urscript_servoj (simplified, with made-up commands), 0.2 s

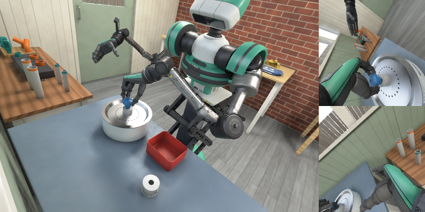R joints -6 38 40 125 -99 70 -120, 451 -337 215, 34 86 -38, 87 -45 -23, 96, tips 15 -12 123, 21 106 124, 4 106 125, -13 107 122, -28 104 102. L joints 54 22 -42 111 55 -82 -36, 494 -18 145, 40 2 -92, -4 100 0, 36, tips 16 -18 125, 25 -67 126, 6 -70 125, -9 -40 59, -21 -40 53. Torso joints 236. Camera 821 488 533, -59 -59 -55, -77 62 16
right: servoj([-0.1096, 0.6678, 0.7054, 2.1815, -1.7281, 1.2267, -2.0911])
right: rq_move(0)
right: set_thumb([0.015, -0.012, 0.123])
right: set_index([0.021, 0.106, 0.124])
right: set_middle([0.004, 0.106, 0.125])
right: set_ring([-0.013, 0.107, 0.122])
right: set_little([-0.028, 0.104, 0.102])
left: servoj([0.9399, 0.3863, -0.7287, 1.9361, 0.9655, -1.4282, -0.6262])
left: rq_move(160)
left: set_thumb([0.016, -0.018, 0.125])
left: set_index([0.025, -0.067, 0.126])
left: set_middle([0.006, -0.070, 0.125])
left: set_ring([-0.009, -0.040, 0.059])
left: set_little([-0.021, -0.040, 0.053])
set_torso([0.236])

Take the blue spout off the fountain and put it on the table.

right: servoj([-0.1087, 0.6686, 0.7024, 2.1788, -1.7291, 1.2253, -2.0922])
left: servoj([0.9534, 0.3816, -0.7241, 1.9351, 0.9726, -1.4407, -0.6213])
left: rq_move(200)
left: set_thumb([0.018, -0.059, 0.110])
left: set_index([0.021, -0.046, 0.118])
left: set_middle([0.005, -0.050, 0.117])
left: set_ring([-0.009, -0.041, 0.057])
left: set_little([-0.021, -0.041, 0.052])
